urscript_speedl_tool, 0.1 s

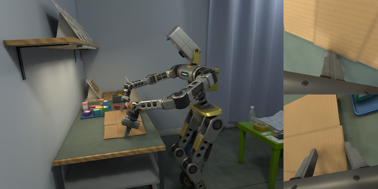R -206 492 1540, -35 89 -29, -24 22 95, 59. L -136 541 1124, -40 91 -8, 90 41 15, 0. Base. Camera 556, -1 23 97, 100 6 0

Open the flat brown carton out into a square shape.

speedl(in_tool([0.077, -0.137, -0.142, 0.00, 0.00, 0.00]), a=5) # right
rq_move(125) # right
speedl(in_tool([-0.020, -0.001, 0.000, -0.03, 0.16, 0.01]), a=5) # left
rq_move(255) # left
set_base([0.000, 0.000, 0.00])
